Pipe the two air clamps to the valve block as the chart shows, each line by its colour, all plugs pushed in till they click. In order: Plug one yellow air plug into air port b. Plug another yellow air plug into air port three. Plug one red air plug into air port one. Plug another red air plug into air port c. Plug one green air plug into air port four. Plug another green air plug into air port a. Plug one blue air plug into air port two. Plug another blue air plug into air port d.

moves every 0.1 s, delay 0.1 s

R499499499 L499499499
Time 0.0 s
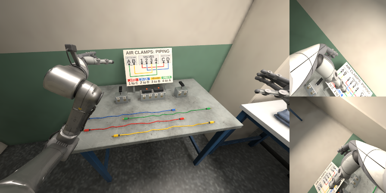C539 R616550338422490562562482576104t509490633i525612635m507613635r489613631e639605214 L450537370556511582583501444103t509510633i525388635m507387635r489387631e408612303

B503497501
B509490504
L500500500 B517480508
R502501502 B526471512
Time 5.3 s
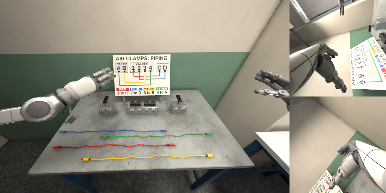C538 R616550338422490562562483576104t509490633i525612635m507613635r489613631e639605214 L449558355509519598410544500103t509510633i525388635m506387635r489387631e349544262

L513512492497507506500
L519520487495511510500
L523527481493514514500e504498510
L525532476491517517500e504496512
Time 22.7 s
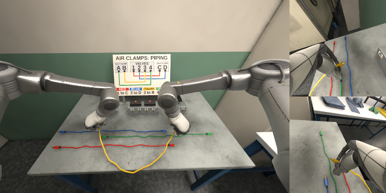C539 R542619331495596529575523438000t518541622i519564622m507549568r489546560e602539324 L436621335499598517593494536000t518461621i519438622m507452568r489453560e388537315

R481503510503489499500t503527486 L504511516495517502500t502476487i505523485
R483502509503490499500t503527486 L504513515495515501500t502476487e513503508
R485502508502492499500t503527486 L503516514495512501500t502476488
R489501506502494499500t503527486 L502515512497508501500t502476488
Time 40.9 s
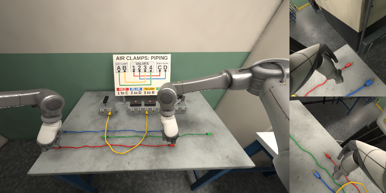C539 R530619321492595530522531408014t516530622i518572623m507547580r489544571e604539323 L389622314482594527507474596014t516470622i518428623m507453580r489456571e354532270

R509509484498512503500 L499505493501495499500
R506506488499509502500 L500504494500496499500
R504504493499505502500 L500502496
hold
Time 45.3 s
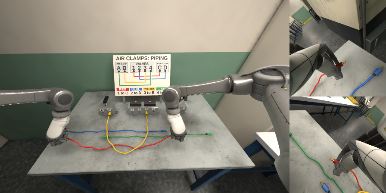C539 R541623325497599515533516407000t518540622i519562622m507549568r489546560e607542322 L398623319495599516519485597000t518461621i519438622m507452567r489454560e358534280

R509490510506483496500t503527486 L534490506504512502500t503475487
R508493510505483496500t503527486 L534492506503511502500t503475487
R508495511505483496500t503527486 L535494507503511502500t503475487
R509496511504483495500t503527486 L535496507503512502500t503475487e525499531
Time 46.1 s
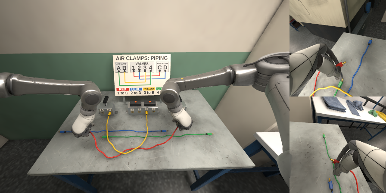C539 R548618336496597526577519439000t518540622i519562622m507549568r489546560e603533323 L427618326497596527553478582000t518461621i519438622m507452567r489454560e375534303

R508503510498483495500t503527486 L533501507501511500500t503475487
R508505510497483495500t503527486 L532502506501511500500t503475487
R509506509497483495500t503527486 L531502506502511500500t503475487
R508508509496483495500t503527486 L531503506502511500500t503475487
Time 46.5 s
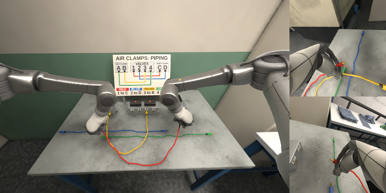C539 R552620340497598521591511461000t518540622i519562622m507549568r489546560e601532324 L442618329501596529566478572000t518461621i519438622m507452567r489454560e386536313

R507509509495484496500t503527486 L530503506502511501500t503475487
R507511510494485497500t503527486 L529503506502511501500t503475487
R507512510494486497500t503527486 L527503505502510500500t503475487e526501513
R505514510495488498500t503527486e495503503 L523502504502508500500t503475487
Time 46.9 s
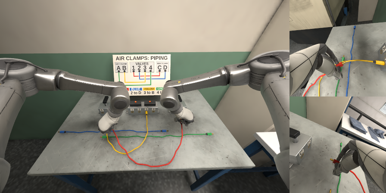C539 R555624345499599513599503484000t518540622i519562622m507549568r489546560e600533324 L455620333505595531577477559000t518461621i519438622m507452567r489454560e399538321

R503514509497491499500t503527486e493505504 L519500504502506500500t503475487
R501512508499495499500t503527486 L513499502501505500500t503475487
R500509505499498500500t503527486 L506499500501503500500t503475487
R500504502500499500500t503527486 L502499499t503475487
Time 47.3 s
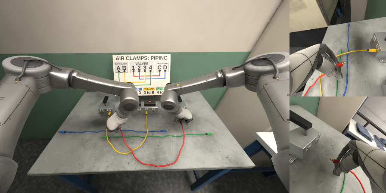C539 R556631349500600507600500498000t518540622i519562622m507549568r489546560e598535325 L464621335507594533583476550000t518461621i519438622m507452567r489454560e407537325

Rt503527486 Lt503475487
Rt503527486 L500499499t503475487
Rt502527486 Lt503475487
Rt502527486 Lt503475487
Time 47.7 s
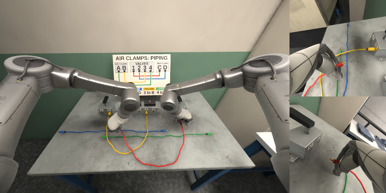C539 R557632350500600507600500499000t518540622i519562622m507549568r489546560e598536326 L465621335508594533584476549000t518461621i519438622m507452567r489454560e408537325

Rt502527486 Lt503475487
Rt502527486 Lt503475487
Rt502527486 Lt503475487
R499499499t502527486 L499500499t503475487
R498499499t502527486 L498500499t503475487
Rt502527486 Lt503475487
Rt502527486 Lt503475487
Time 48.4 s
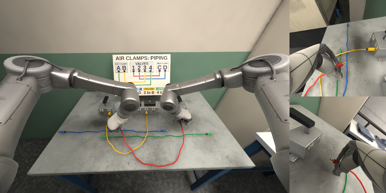C539 R556632350500600507600500499000t518540622i519562622m507549568r489546560e598536326 L464621335508594533584476549000t518461621i519438622m507452567r489454560e408537325

Rt502527486 Lt503475487
Rt502527486 Lt503475487
R500500502t502527486 Lt503475487i505523485
R500501506502500500500t502527486 Lt503475487
R499502511503499500500t502527486 Lt503475487
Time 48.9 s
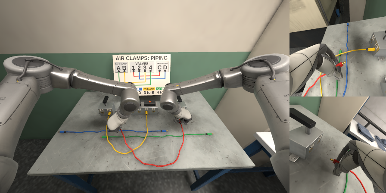C539 R556632351500600507600500499000t518540622i519562622m507549568r489546560e597536326 L464621335508594533584476549000t518461621i519438622m507452567r489454560e407537325

R499504517504499500500t502527486 Lt502475487
R499504520504499500500t502527486 Lt502475487
R499502519t502527486 Lt502475487
R499501518t502527486 Lt502475487
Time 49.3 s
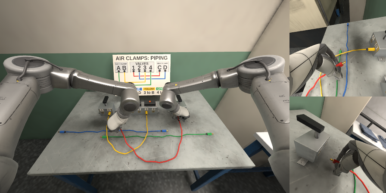C539 R556634359500599512600500500000t518540622i519562622m507549568r489546560e596537327 L464621335508594533584476549000t518461621i519438622m507452567r489454560e407537325

R499500516501499500500t502527486 Lt502475487
R500499514t502527486 Lt502475487
R500498512501500500500t502527486 Lt502475487
R499498509t502527486 Lt502475487
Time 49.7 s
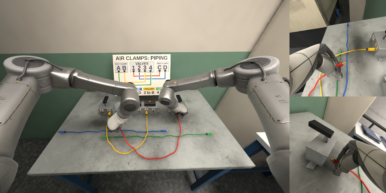C539 R556634366500599512600500501000t518540622i519562622m507549568r489546560e594538328 L464621335508594533584476549000t518461621i519438622m507452567r489454560e408537325

R499499507t502527486 Lt502475487
R499499505t502527486 Lt502475487
R500499503t502527486 Lt502475487
R500499502t502527486 Lt502475487
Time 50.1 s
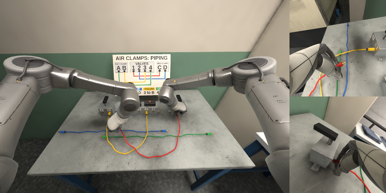C539 R555634369500599512600500500000t518540622i519562622m507549568r489546560e592539328 L464621335508594533584476549000t518461621i519438622m507452567r489454560e407537325

Rt502527486 Lt502475487
Rt502527486 Lt502475487
Rt502527486 Lt502475487
Rt502527486 Lt502475487
R500499502t502527486 Lt502475487
R500498505t502527486 Lt502475487
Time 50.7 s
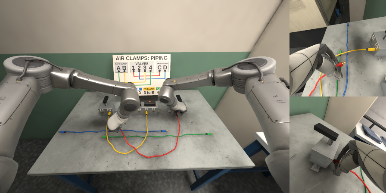C539 R555634370500599512600500500000t518540622i519562622m507549568r489546560e592539329 L464621335508594533584476549000t518461621i519438622m507452567r489454560e407537325

R499499506t502527486 Lt502475487
R499499507t502527486 Lt502475487
R500498508t502526486 Lt502475487
R500499508t501526486i505475484 Lt502475487
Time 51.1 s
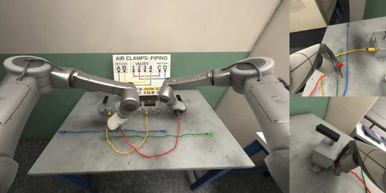C539 R555634371500599512600500500000t518540622i519562622m507549568r489546560e591540329 L464621335508594533584476549000t518461621i519438622m507452567r489454560e407537325

R500499508t501527486 Lt502475487
Rt501527486 Lt502475487
R500499506t503527487i505476485 Lt502475487
Rt503527486 Lt502475487
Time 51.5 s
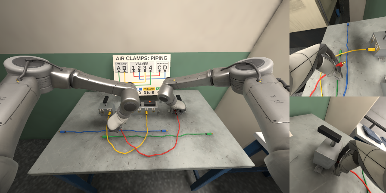C538 R555634373500599512600500500000t518539622i519562622m507549568r489546560e591540330 L464621336508594533584476549000t518461621i519438622m507452567r489454560e408537326

R500499505t503527486 Lt502475487
R500499502t503527486 Lt502475487
R500499500t503527486 Lt502475487
R500499498t503527486 Lt502475487
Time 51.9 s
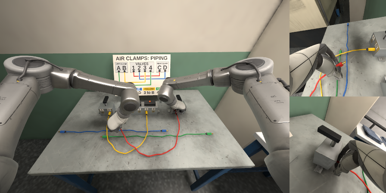C539 R555634373500599513600500501000t518540622i519562622m507549568r489546560e591540329 L464621336508594533584476549000t518461621i519438622m507452567r489454560e408537325

R500499498t503527486 Lt502475487
Rt503527486 Lt502475487
Rt503527486 Lt502475487
Rt503527486 Lt502475487
Rt503527486 Lt502475487
Rt501514494i502487493 Lt502475487
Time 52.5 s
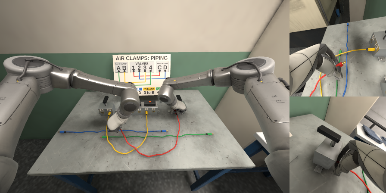C539 R555634372500599513600500500000t518539622i519562622m507549568r489546560e592539329 L464621335508594533584476549000t518461621i519438622m507452567r489454560e408537325

Rt500501500i500499500 Lt502475487
R500499498t500499500i500501500 Lt502475487
Lt502475487
Rt500499500i500501500 Lt502475487
Ri500501500 Lt502475487
Rt499495500i499505500m500500501r500500501 Lt502475487
Rt499491499i499508500m500499506r500498505 Lt502475487
Rt499492500i499507501m500498508r500499506 Lt502475487
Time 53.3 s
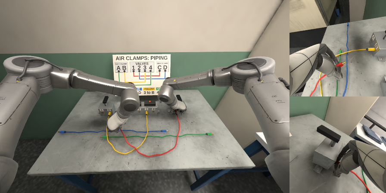C539 R555634371500599513600500501005t517536622i519566623m507549568r489546560e592539328 L464621335508594533584476549000t518461621i519438622m507452567r489454560e408537325

Rt499497500i499503501m500499508r500499506 Lt502475487
Rm500500506r500499506 Lt502475487
R499498499 Lt502475487
Rm500500502 Lt502475487
